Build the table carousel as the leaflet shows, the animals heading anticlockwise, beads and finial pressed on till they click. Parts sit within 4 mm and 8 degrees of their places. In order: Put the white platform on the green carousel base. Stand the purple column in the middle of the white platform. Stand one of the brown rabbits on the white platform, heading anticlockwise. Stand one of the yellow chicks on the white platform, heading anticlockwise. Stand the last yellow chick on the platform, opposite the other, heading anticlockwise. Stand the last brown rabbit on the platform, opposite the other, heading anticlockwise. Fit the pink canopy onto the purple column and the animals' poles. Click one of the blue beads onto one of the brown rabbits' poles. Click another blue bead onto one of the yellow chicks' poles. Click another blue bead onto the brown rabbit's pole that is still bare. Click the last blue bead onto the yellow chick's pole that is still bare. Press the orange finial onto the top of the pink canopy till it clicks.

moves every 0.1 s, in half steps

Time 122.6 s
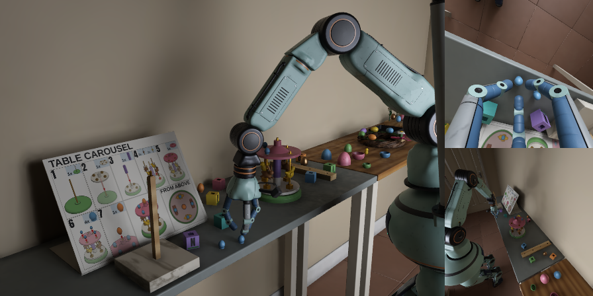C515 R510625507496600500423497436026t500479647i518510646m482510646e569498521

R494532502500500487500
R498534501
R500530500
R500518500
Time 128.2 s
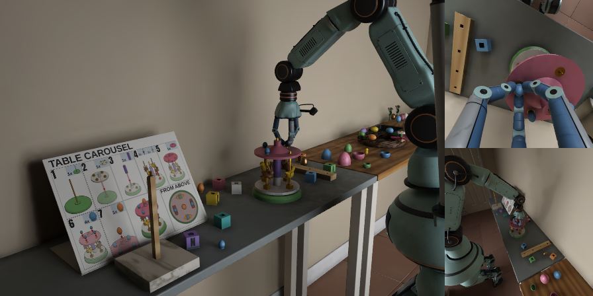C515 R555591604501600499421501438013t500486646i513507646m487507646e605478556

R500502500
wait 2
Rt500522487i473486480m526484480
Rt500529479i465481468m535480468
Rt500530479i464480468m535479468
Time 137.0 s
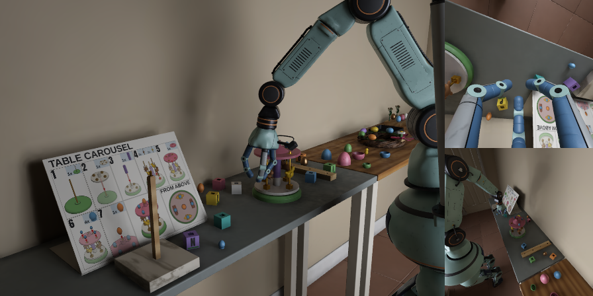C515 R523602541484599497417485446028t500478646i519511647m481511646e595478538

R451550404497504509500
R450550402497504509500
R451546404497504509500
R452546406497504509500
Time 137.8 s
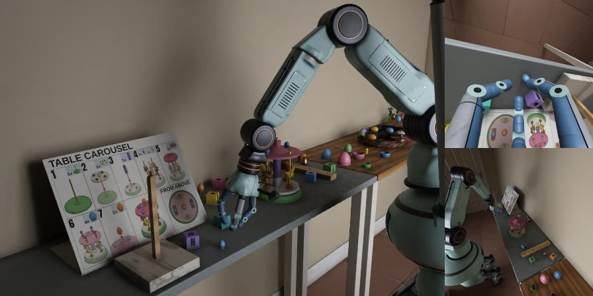C515 R503621502474596495417475451028t500478646i519511647m481511646e574494521

R482514464
R491508484499500503500
R497504497
R500500500
hold
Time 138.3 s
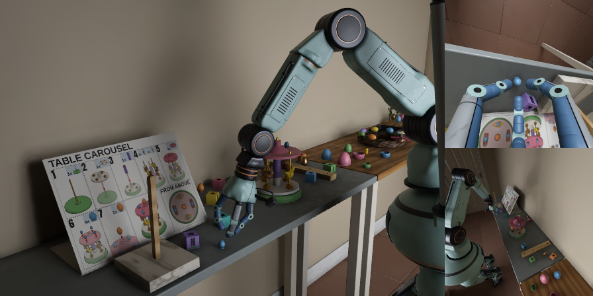C515 R501623499472596494417473451028t500478646i519511647m481511646e571496519

hold
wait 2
R494502502502500493500
R488506502502500487500
R482508502504500480500
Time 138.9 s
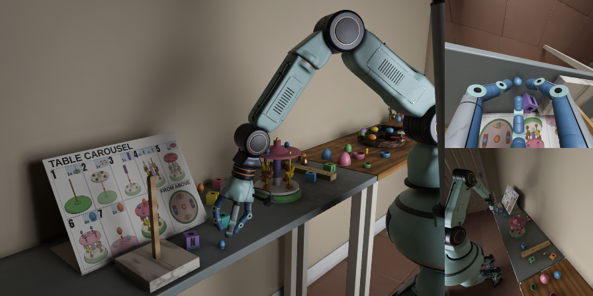C515 R500623499477597495416478451028t500478646i519511647m481511646e570498518

R480510504505500475500
R480512504505500475500
R482514503505500475500
R488520502505500482500
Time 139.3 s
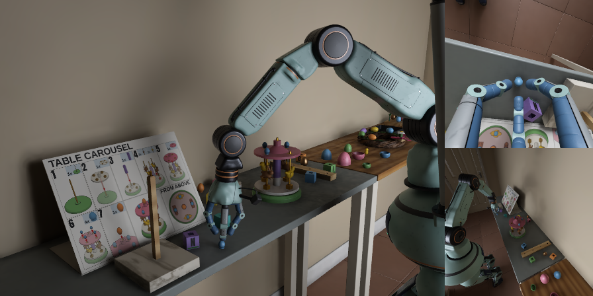C515 R497625500493600499413493450028t500478646i519511647m481511646e563507517

R494528500503500489500
R498532501
R498530501
R500518500500500500500
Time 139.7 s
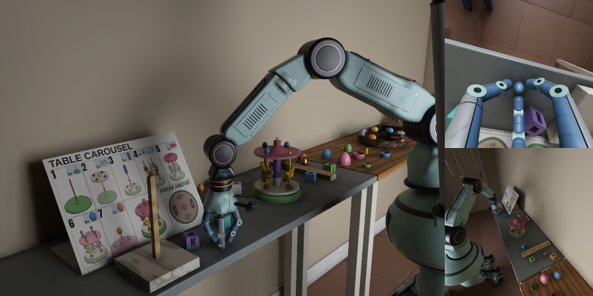C515 R495631500501600500413501450028t500478646i519511647m481511646e559514516

hold
hold
Rt500505500i495497500m504498500
hold
Rt500505500i495497499m504498500
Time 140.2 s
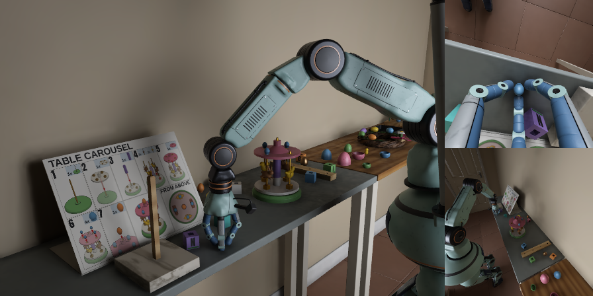C515 R495633500501600500413501450021t500482646i516509647m483509646e559514516

Rt500505500i495497499m504498500
Rt500505500i495497500m504498500
Rt500501500i499500500m501500500
Rt500505497i492496496m508496496
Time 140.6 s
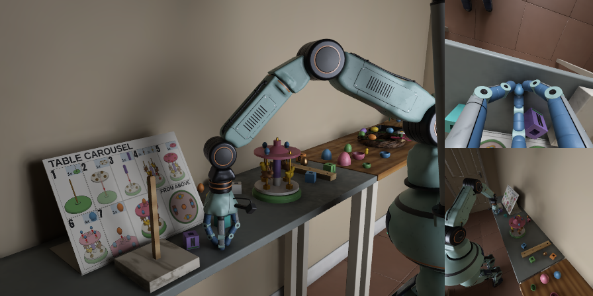C515 R495632500501600500413501450016t500485647i514508648m485508647e559514516

Rt500511493i485492490m515492491
Rt500515492i481489488m519489488
Rt500513493
hold
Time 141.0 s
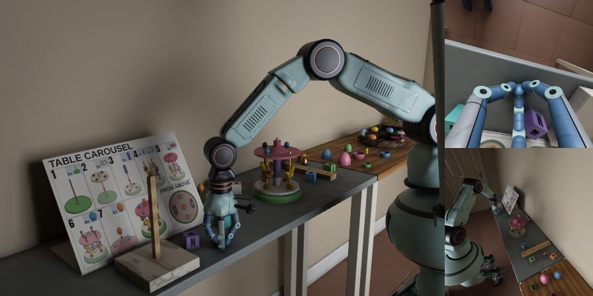C515 R495633500501600500413501450013t500487646i512507646m487508646e559514516

hold
R500482500i482491489
R501460502
R508442512500498500500
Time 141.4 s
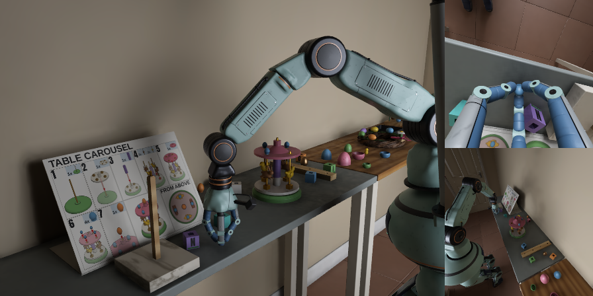C515 R495630500501600500413501450012t500487646i512507646m487508646e560511516

R519434526500494500500
R533430546500492500500
R546432565501492497500
R553436576501490497500
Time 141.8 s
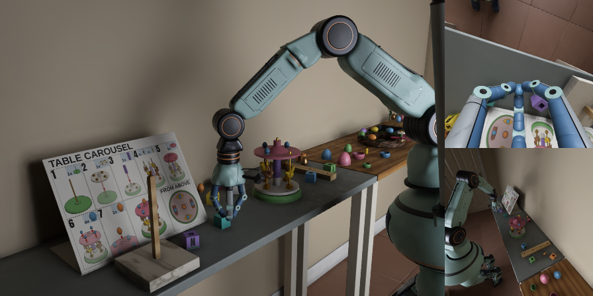C515 R502614510501600500416501446012t500487646i512507646m487508646e569498522

R557444581499490498500
R559448586500490500500
R559450586502490499500
R561452586501492497500
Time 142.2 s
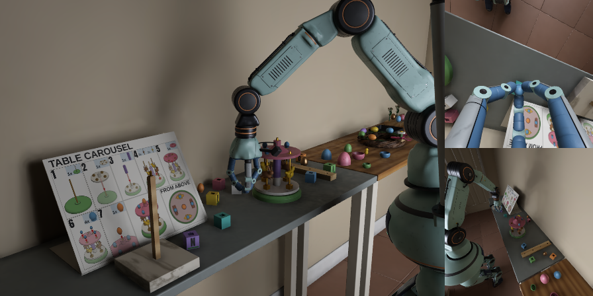C515 R515602528500600500420500440012t500487646i512507646m487508646e583485531

R561454586501492497500
R561454588502490499500
R561456588500490500500
R561458588499490498500
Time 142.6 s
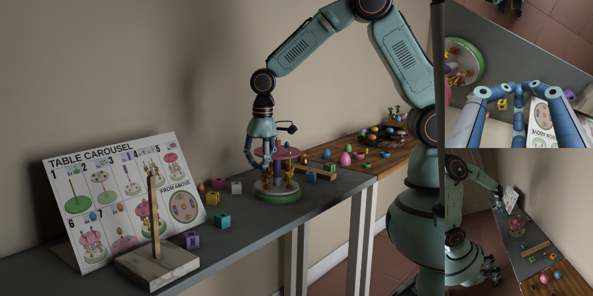C515 R527593544500600500424500435012t500487646i512507646m487508646e597477537

R559458588501490497500
R560460590502492499500
R562462590502492499500
R564468591501490497500
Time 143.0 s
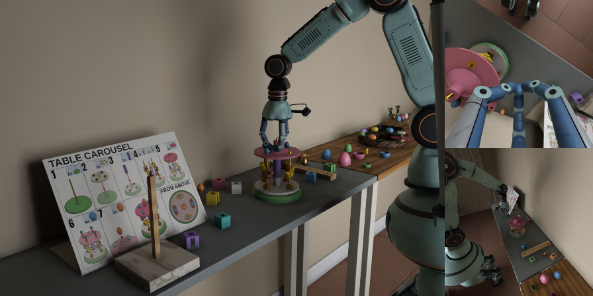C515 R542583566500600499429500429012t500487646i512507646m487508646e609472540

R562476590501490497500
R552494580502492499500
R544514566502494499500
R527528540501494497500
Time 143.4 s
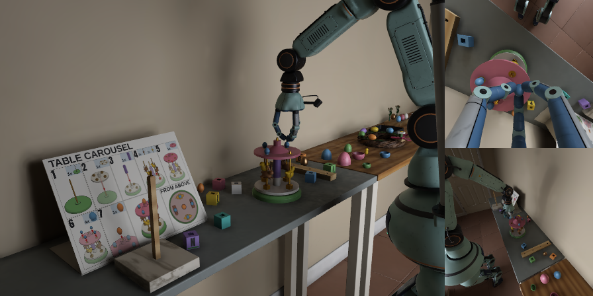C515 R553581581500600499434499425012t500487646i512507646m487508646e613471543

R509532516
R501520504
R500506500
hold
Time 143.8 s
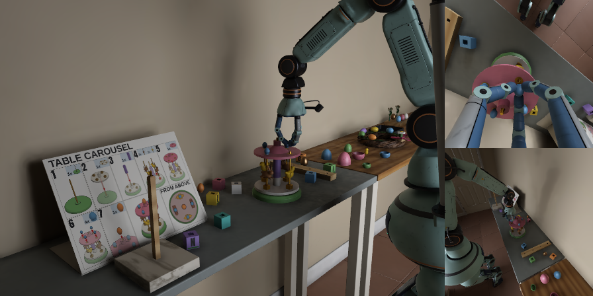C515 R555586585502600499435500424012t500487646i512507646m487508646e611472545

hold
hold
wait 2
R498516501
R499530503
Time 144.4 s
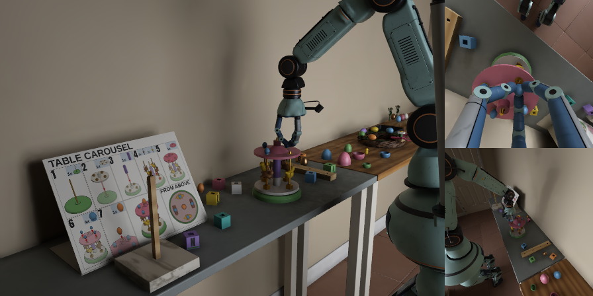C515 R555586585501600499435500424012t500487646i512507646m487508646e611472545

R499530503
R500520500
R500510500
R500502500
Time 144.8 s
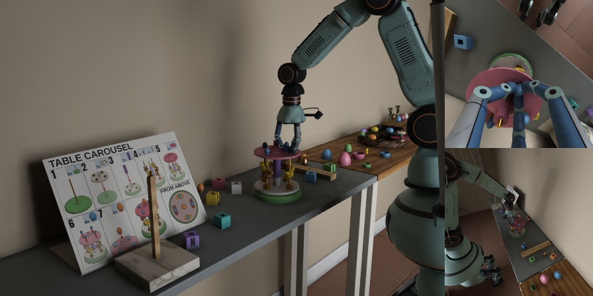C515 R555592585502600499435500424012t500487646i512507646m487508646e608474547

hold
hold
Rt500520489i473486479m526484480
Rt500528481i464481467m535479468
Ri464481467
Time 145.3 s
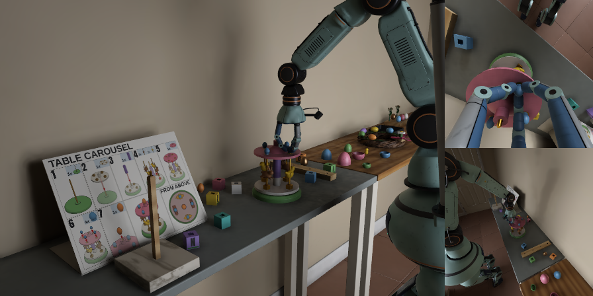C515 R555591585502600499435500424011t500488645i511506645m487507645e608473547

R500502500m535480468
R500508500m536480467
R500514500
R500520500
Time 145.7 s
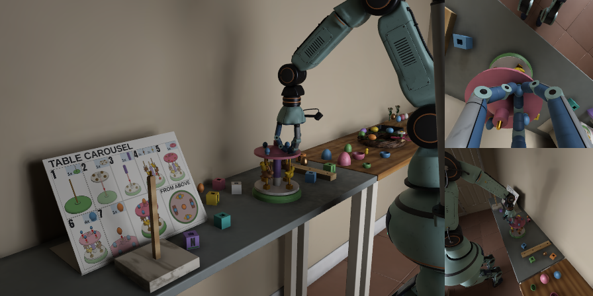C515 R555592585501600499435500424011t500488645i511506645m487507645e608474547

R500526500500500500500
R500530500t500528481i466480469m535480469
R500534500
hold
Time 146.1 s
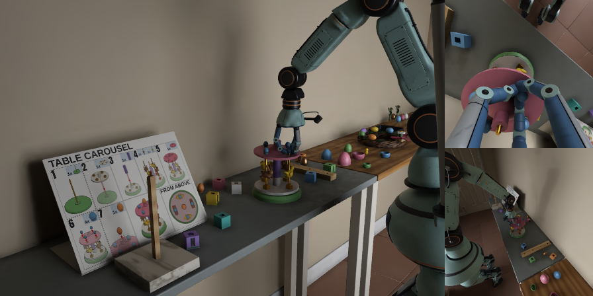C515 R554595586500600500435500424003t500495641i508493640m491509642e607474548

Rt500522484i468491473m533480472
Ri470494476m530479474
Ri470494477
Rt500518487i472495479m528480477
R507512496t500514491i476498485m524483483
R507504496t500511493i480499488m520485486
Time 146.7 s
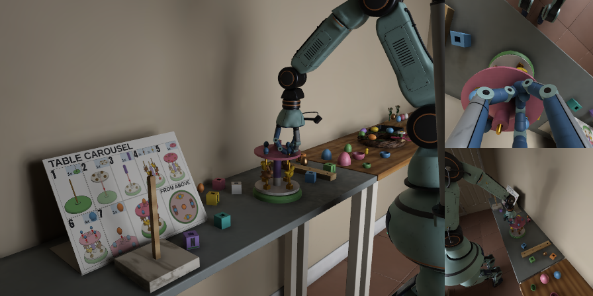C515 R554595586500600500435500424003t500495641i508493640m491509642e607474548

R506502494t500509494i482501490m518486488
Rt500508495i484502492m517487489
Rt500507496i485503494m515488491
Rt500506496i486503494
